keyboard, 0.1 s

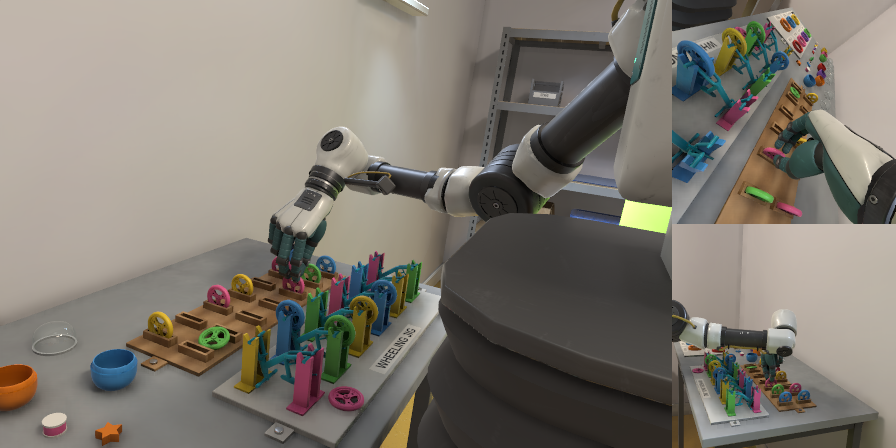R -37 306 801, -12 99 6, -45 0 -89, 7, tips 15 36 125, 24 58 125, 7 58 125, -10 41 66, -22 39 59. Base. Camera 359, 3 26 96, 100 -10 0

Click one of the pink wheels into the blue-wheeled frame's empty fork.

> x7 thumb 0 1 0 index 0 -1 0 middle 0 -1 0
